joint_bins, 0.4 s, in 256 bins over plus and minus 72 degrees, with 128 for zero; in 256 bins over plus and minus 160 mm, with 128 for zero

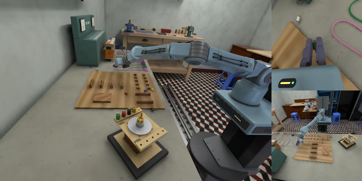R joints -5 76 -58 56 -87 -24 -14, 855 -259 50, 71 -41 -57, -60 -78 -19, 10. Torso joints 444. Base. Camera 810 618 377, -11 -85 -51, -99 7 9

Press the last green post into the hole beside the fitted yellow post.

119 129 123 143 184 138 77 0 128 128 128 128
